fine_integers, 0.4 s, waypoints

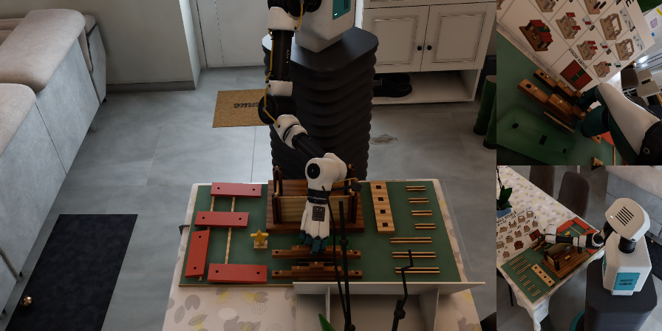R 456 -537 81, -12 -12 -99, 71 -71 0, 13, tips 15 33 124, 24 61 125, 6 61 125, -10 40 59, -21 40 54. Base. Camera 1121 -1241 1254, -60 45 -66, 66 75 -9
45632,-53728,8079,28329,11724,-2448,1331,1502,3296,12430,2409,6123,12547,585,6131,12528,-956,4010,5920,-2126,3998,5389,0,0,0

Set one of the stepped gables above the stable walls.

45500,-53879,8479,28305,11741,-2493,23,1688,4773,11946,2294,5409,12334,561,5518,12236,-1049,4176,5647,-2126,4098,5189,-1,-16,4
